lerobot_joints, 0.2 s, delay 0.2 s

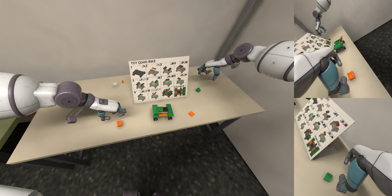R joints 120 54 -107 74 120 -45 -43, 860 -369 127, 0 -1 -100, 65 76 -1, 26, tips 24 26 133, 25 90 135, 9 54 92. L joints 145 77 -143 136 81 -30 -12, 470 224 95, 3 -1 -100, -39 92 -2, 26, tips 24 -26 133, 25 -90 135, 9 -54 93. Torso joints 420. Base. Head 6 51. Camera 217 9 607, 63 7 -77, 11 -99 0
{"right_j1.pos": 120.4, "right_j2.pos": 53.9, "right_j3.pos": -107.1, "right_j4.pos": 74.3, "right_j5.pos": 119.8, "right_j6.pos": -44.8, "right_j7.pos": -43.0, "right_grip.pos": 22, "right_thumb_x.pos": 24.5, "right_thumb_y.pos": 26.1, "right_thumb_z.pos": 133.1, "right_index_x.pos": 25.1, "right_index_y.pos": 90.0, "right_index_z.pos": 134.9, "right_middle_x.pos": 9.0, "right_middle_y.pos": 54.3, "right_middle_z.pos": 92.4, "left_j1.pos": 145.3, "left_j2.pos": 76.7, "left_j3.pos": -142.6, "left_j4.pos": 136.1, "left_j5.pos": 81.1, "left_j6.pos": -29.8, "left_j7.pos": -12.2, "left_grip.pos": 22, "left_thumb_x.pos": 24.4, "left_thumb_y.pos": -26.1, "left_thumb_z.pos": 133.5, "left_index_x.pos": 25.2, "left_index_y.pos": -90.2, "left_index_z.pos": 135.3, "left_middle_x.pos": 9.0, "left_middle_y.pos": -54.3, "left_middle_z.pos": 92.7, "t1.pos": 419.6, "forward.pos": 0.0, "left.pos": 0.0, "turn_left.pos": 0.0, "pan.pos": 6.3, "tilt.pos": 50.7}

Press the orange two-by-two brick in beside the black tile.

{"right_j1.pos": 121.0, "right_j2.pos": 54.0, "right_j3.pos": -107.7, "right_j4.pos": 74.6, "right_j5.pos": 120.0, "right_j6.pos": -44.6, "right_j7.pos": -42.9, "right_grip.pos": 22, "right_thumb_x.pos": 24.7, "right_thumb_y.pos": 25.8, "right_thumb_z.pos": 133.6, "right_index_x.pos": 25.1, "right_index_y.pos": 90.0, "right_index_z.pos": 134.8, "right_middle_x.pos": 9.0, "right_middle_y.pos": 54.3, "right_middle_z.pos": 92.5, "left_j1.pos": 133.9, "left_j2.pos": 76.6, "left_j3.pos": -136.0, "left_j4.pos": 133.2, "left_j5.pos": 80.2, "left_j6.pos": -28.7, "left_j7.pos": -16.2, "left_grip.pos": 22, "left_thumb_x.pos": 24.5, "left_thumb_y.pos": -26.1, "left_thumb_z.pos": 133.5, "left_index_x.pos": 25.2, "left_index_y.pos": -90.2, "left_index_z.pos": 135.2, "left_middle_x.pos": 9.0, "left_middle_y.pos": -54.3, "left_middle_z.pos": 92.8, "t1.pos": 418.6, "forward.pos": 0.0, "left.pos": 0.0, "turn_left.pos": 0.0, "pan.pos": 6.2, "tilt.pos": 50.7}
